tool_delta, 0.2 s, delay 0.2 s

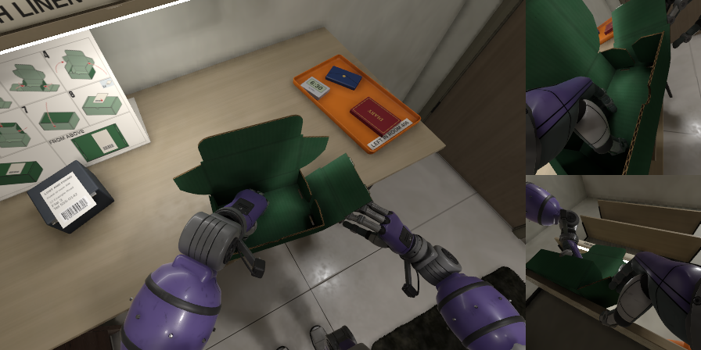R 189 588 197, -82 31 48, -27 -95 15, 42, tips 15 17 125, 21 74 126, 4 76 125, -12 76 122. L -31 583 190, -4 100 3, -46 0 -89, 49, tips 15 -14 124, 21 -78 125, 4 -79 125, -13 -80 121. Base. Camera 1500, -1 88 47, 100 1 0

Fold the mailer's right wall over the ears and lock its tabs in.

R491544485525522490501t500500500i500502499m499500501r500500500 L501502509500500500501t500500500i500495501m500500500r500500500 B500500500
